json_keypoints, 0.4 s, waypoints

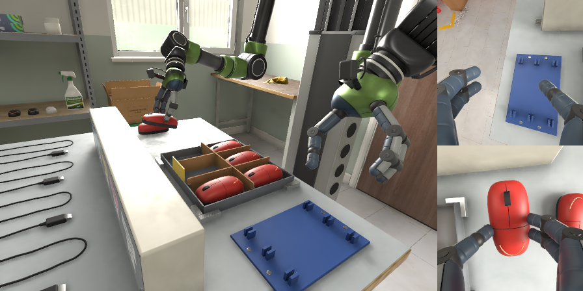R 557 -130 100, 35 5 -93, 2 -100 -4, 43, tips 0 -30 144, 12 29 146, -12 31 146. L 470 425 173, 58 30 -76, 10 -95 -30, 79, tips 0 49 146, 12 -48 146, -12 -48 147. Camera 792 585 333, -49 -77 -41, -85 52 4
{"right": {"points": [514.6, -136.1, 211.9, 556.6, -98.9, 101.2, 557.8, -161.9, 98.4], "thumb": [0.0, -30.2, 144.2], "index": [11.5, 29.2, 146.4], "middle": [-11.5, 30.6, 146.1]}, "left": {"points": [400.2, 388.9, 264.1, 474.5, 377.6, 158.2, 464.9, 472.0, 188.1], "thumb": [0.0, 48.8, 145.5], "index": [11.5, -47.8, 146.5], "middle": [-11.5, -47.6, 146.5]}}

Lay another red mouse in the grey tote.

{"right": {"points": [494.1, 10.9, 230.2, 544.9, 58.0, 129.2, 547.2, 10.4, 119.9], "thumb": [0.0, -1.3, 133.3], "index": [11.5, 4.8, 138.9], "middle": [-11.5, 6.4, 139.1]}, "left": {"points": [400.7, 389.0, 263.9, 475.0, 377.4, 157.8, 465.4, 472.2, 187.9], "thumb": [0.0, 49.1, 145.5], "index": [11.5, -48.4, 146.5], "middle": [-11.5, -48.0, 146.5]}}
